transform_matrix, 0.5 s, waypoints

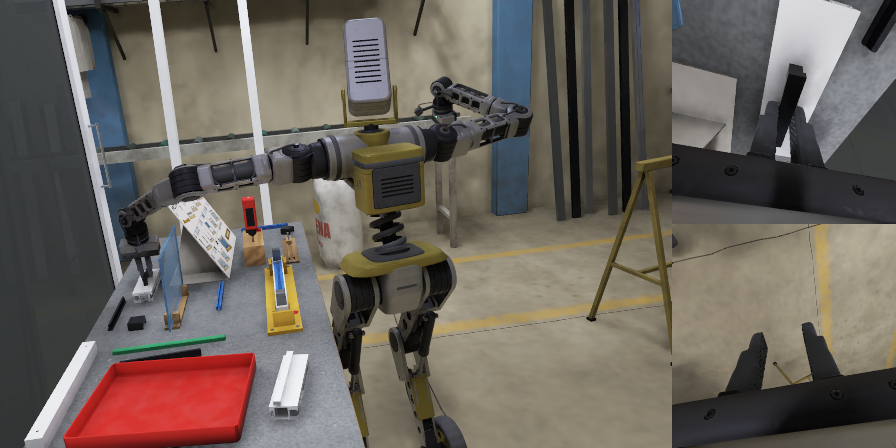R 364 -403 1063, 21 -14 -97, 96 -16 23, 37. L 305 680 800, 21 -3 -98, 15 99 1, 13. Base. Camera -1442 570 1436, 91 -27 -31, -31 -95 -8
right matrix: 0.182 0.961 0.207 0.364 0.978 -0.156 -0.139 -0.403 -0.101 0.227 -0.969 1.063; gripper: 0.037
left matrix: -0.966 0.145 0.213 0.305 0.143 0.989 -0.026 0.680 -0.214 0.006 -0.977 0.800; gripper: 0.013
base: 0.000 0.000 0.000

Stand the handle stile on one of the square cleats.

right matrix: 0.182 0.961 0.207 0.364 0.978 -0.155 -0.138 -0.403 -0.101 0.228 -0.969 1.063
left matrix: -0.968 0.135 0.212 0.350 0.133 0.991 -0.025 0.643 -0.214 0.004 -0.977 0.980; gripper: 0.000
